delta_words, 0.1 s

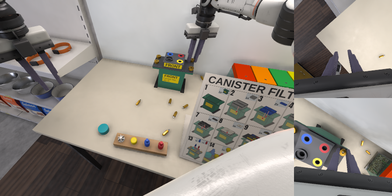R 234 356 580, 0 100 2, 100 0 10, 22. L -333 295 330, 0 100 0, 72 0 69, 34. Base. Head -23 49. Camera 510, 0 75 66, 100 0 0

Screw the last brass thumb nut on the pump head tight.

R left 2 away 2 tipaway 1 cw 26 close 22 L right 0 B500500500
